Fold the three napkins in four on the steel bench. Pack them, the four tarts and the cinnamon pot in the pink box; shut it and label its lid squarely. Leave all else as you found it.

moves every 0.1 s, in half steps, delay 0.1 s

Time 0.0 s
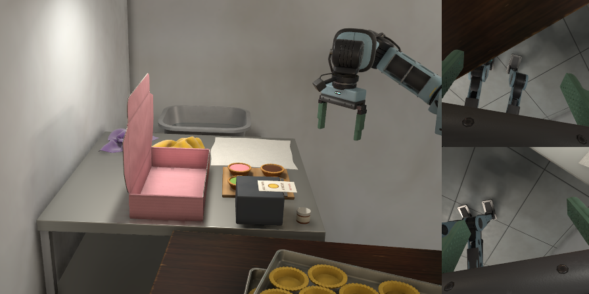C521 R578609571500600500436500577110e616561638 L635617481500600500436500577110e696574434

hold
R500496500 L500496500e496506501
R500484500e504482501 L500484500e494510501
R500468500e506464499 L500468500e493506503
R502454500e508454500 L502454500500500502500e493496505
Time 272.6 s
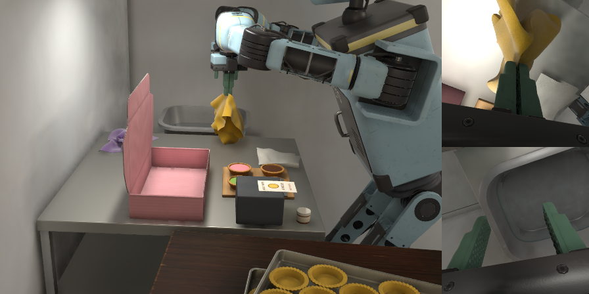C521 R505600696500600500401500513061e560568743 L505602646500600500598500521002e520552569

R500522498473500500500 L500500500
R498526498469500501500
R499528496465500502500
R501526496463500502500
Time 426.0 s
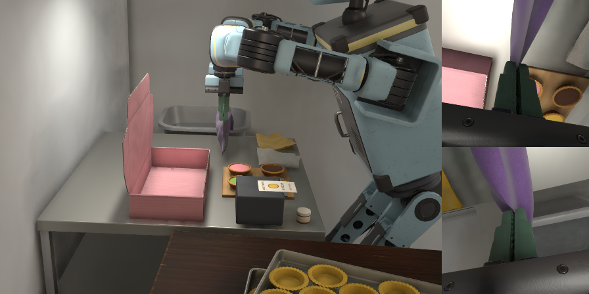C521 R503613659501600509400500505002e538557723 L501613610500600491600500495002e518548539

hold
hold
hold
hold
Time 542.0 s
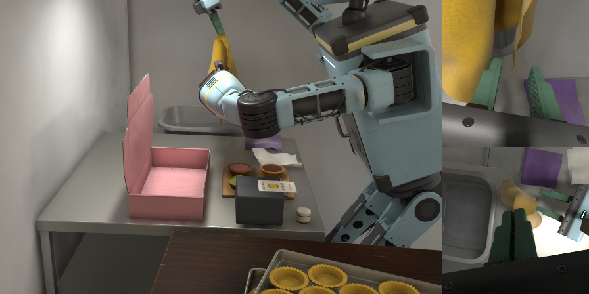C521 R498555659542590513529500404002e542512689 L508609653526544586596500471031e519584531

L507510526
L504506519
hold
L500502502
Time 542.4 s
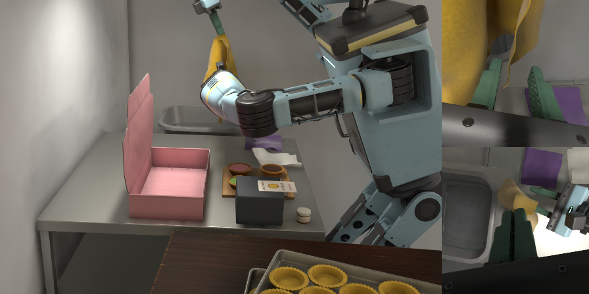C521 R498555659542590513529500404002e542511689 L509611658526544586596500471031e518585536

hold
hold
hold
hold
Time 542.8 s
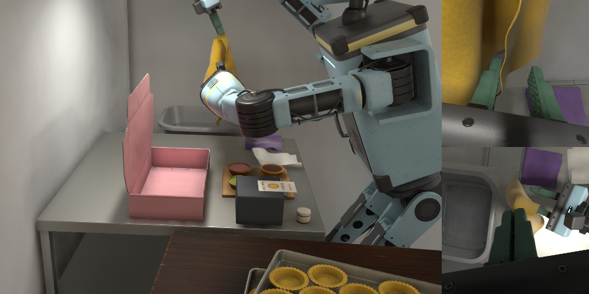C521 R498555659542590513529500404002e542511689 L509611658526544586596500471031e518585536

hold
hold
hold
hold
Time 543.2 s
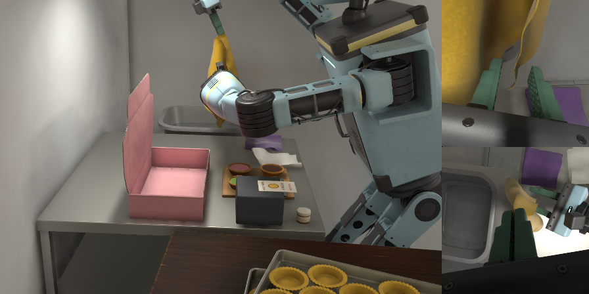C521 R498555659542590513529500404002e542511689 L509611658526544586596500471031e518585536

hold
hold
hold
hold
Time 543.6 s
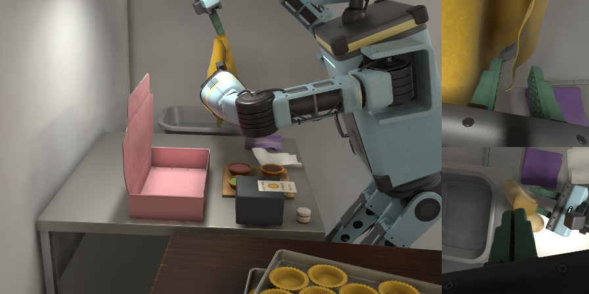C521 R498555659542590513529500404002e542511689 L509611658526544586596500471031e518585536

hold
hold
hold
hold
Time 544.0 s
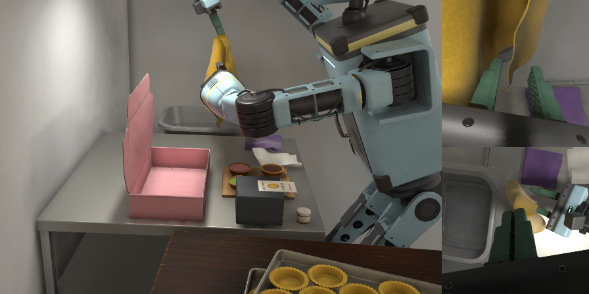C521 R498555659542590513529500404002e542511689 L509611658526544586596500471031e518585536

hold
hold
hold
hold
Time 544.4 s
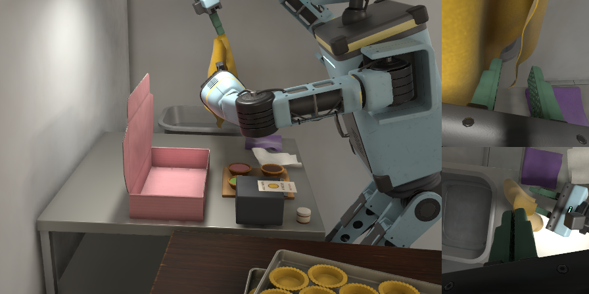C521 R498555659542590513529500404002e542511689 L509611658526544586596500471031e518585536

hold
hold
hold
hold
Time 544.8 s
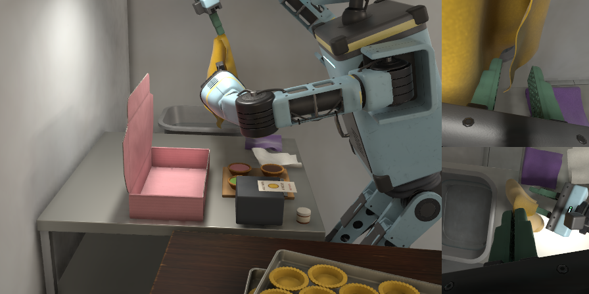C521 R498555659542590513529500404002e542511689 L509611658526544586596500471031e518585536

hold
hold
L502500500500500500495
L502500502
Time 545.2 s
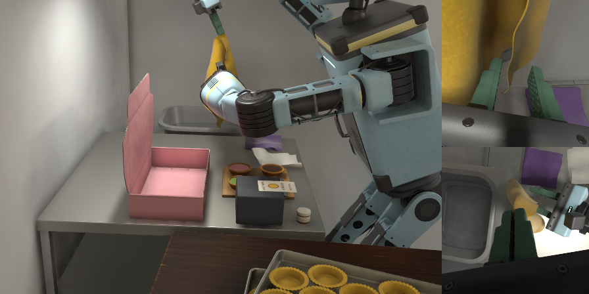C521 R498555659542590513529500404002e542511689 L509611658526544586596500471030e518585536

L501500504500500500491
L501502504
L501502504500500500495
L501502504
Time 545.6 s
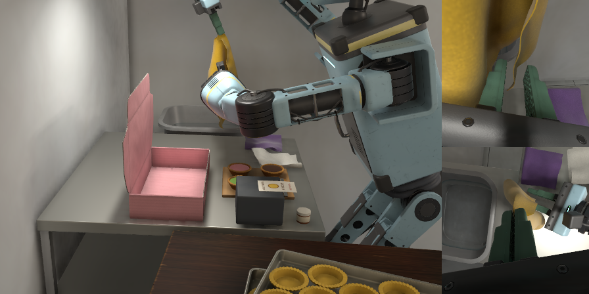C521 R498555659542590513529500404002e542511689 L509611659526544586596500471016e518585537

hold
hold
L500500500500500500495
hold
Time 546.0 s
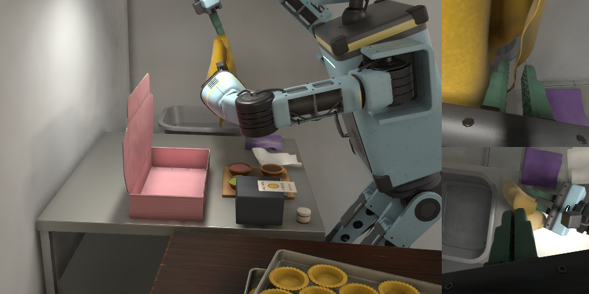C521 R498555659542590513529500404002e542511689 L510611659526544586596500471011e518585537

L500500500500500500497
hold
L500500500500500500494
hold
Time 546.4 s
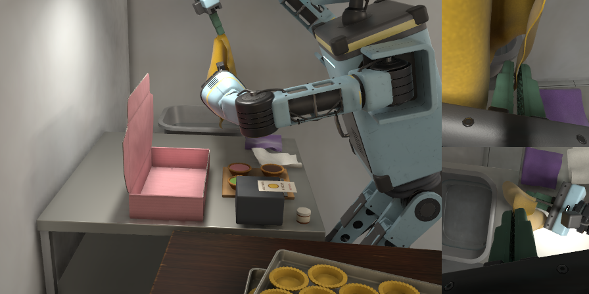C521 R498555659542590513529500404002e542511689 L509611659526544586596500471002e518585538

hold
hold
hold
hold
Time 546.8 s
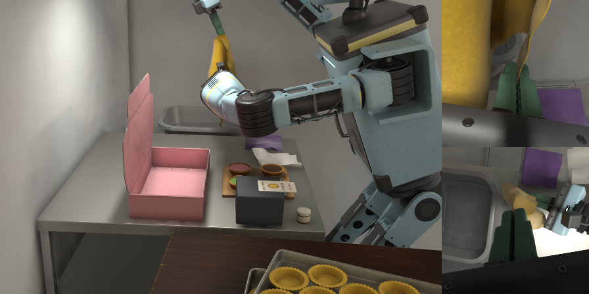C521 R498555659542590513529500404002e542511689 L509611659526544586596500471002e518585538

hold
hold
hold
hold
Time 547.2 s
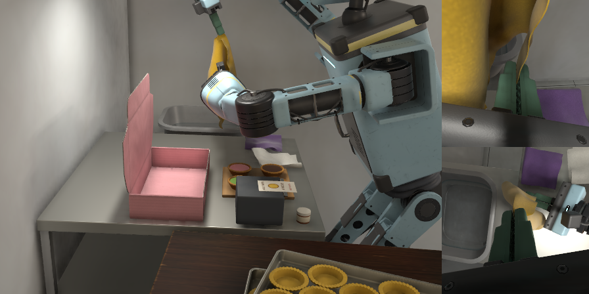C521 R498555659542590513529500404002e542511689 L509611659526544586596500471002e518585538

hold
hold
hold
hold
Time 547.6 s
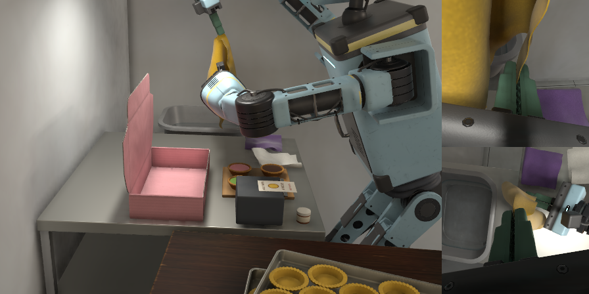C521 R498555659542590513529500404002e542511689 L509611659526544586596500471002e518585538

hold
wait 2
R500500500500504502500 L497498493
R498500502500508502500 L495496487498500502500e499484487
R498502502500512502500e497508514 L492494480496498501500
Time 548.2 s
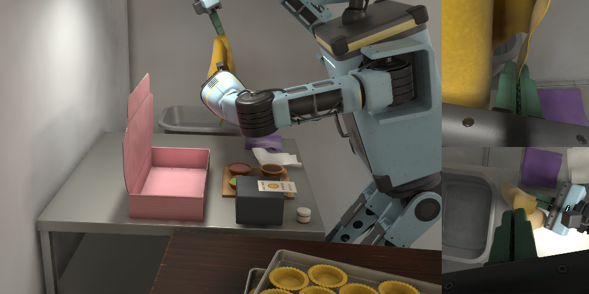C521 R498555659542590512528500404002e542511689 L509611659526544586596500471002e518585537

R497504503500516502500 L491492476494498501500
R497504505502520502500e495514521 L488492471494498501500
R497502503501522504500 L486488468493498503500
R495504503499524504500e494518525 L485490466493498503500
